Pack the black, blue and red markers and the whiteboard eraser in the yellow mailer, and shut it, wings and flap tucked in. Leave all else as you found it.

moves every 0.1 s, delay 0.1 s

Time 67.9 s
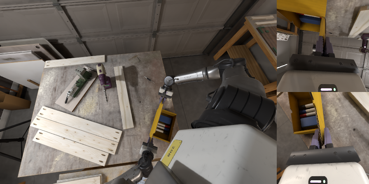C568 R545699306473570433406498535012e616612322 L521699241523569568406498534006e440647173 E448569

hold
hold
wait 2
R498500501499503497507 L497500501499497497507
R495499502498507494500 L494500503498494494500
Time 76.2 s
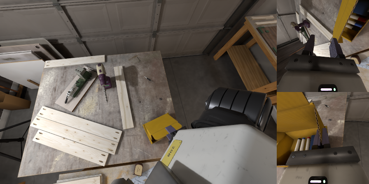C568 R567708271459516590591500542003e623635261 L543663255469571563524570433045e508657166 E448569

L496520511
L498521504
L502520495501500500500
L505517489503500501500
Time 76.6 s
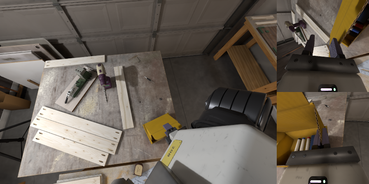C568 R567708271459516590591500542003e623635261 L543672258471572563530570435045e508657166 E448569

L506514486504501502500
L506516486505501502500
L505518488506500503500
L504521492506500503500e492501496
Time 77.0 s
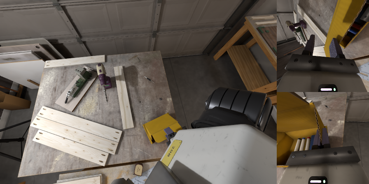C568 R567709271459514590591499542003e623636261 L545677253470567567528574439045e505657161 E448569

L503521495505500503500e492501500
L501520498504500502500
L500516500503500502500
L500505499500501501500
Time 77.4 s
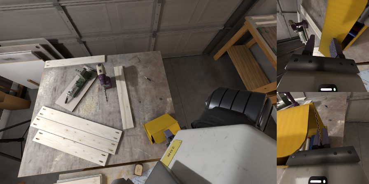C568 R567709271459514590591500542003e622636261 L546686251466559573525580446045e503658161 E448569

R500500500499500500511 L500494498498501499500
L500489498497500499500
L500489498
L500494499499500500500
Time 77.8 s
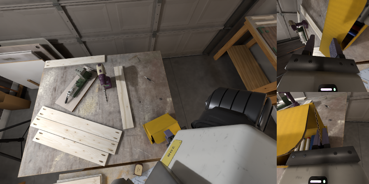C568 R567709271459515590591500542003e623636261 L546684251467561572525580445045e503657160 E448569

L500498500
hold
hold
hold
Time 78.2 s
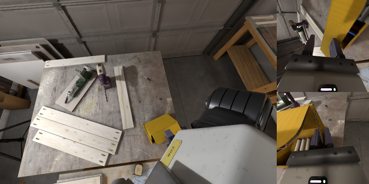C568 R567709271459515590591500542014e623635261 L546682251467561572525579444045e503657160 E448569

hold
R504498491
R509496481
R513495472
R516495470
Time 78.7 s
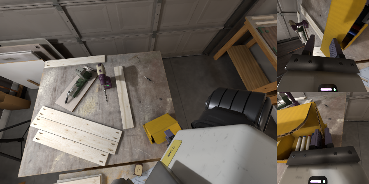C568 R570707265459515590591500542014e623635259 L546682251467561572525579444045e503657160 E448569

R525496478
R532496489499500499500
R535498504496500498500
R532499517492500497500e518483523
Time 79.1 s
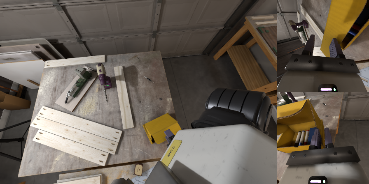C568 R579706257459516590591500542014e626631254 L546682251467561572525579444045e503657160 E448569

R522498530488500494500
R510496540484500493500 L500501500500500500513
R499494545483500493500 L501505497
R490493546483499493540 L502509494
